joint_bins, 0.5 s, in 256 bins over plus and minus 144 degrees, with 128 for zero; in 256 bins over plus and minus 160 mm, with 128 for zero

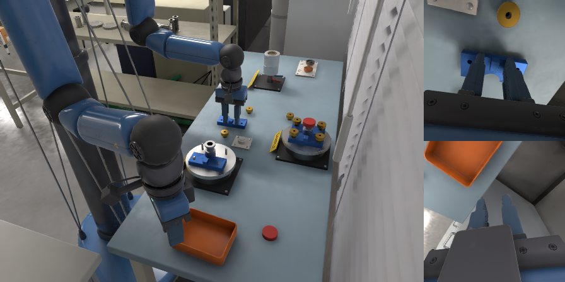R joints 22 5 104 0 -108 -69, 434 -359 133, 0 -1 -100, 73 -68 0, 24. L joints -7 -10 101 0 -90 100, 370 180 28, 0 0 -100, -100 -5 0, 30. Torso joints 805. Base. Camera 654 -668 643, -31 72 -62, 93 36 -4

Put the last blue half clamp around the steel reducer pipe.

128 128 128 128 128 128 66 128 128 129 128 127 128 0 128 128 128 128
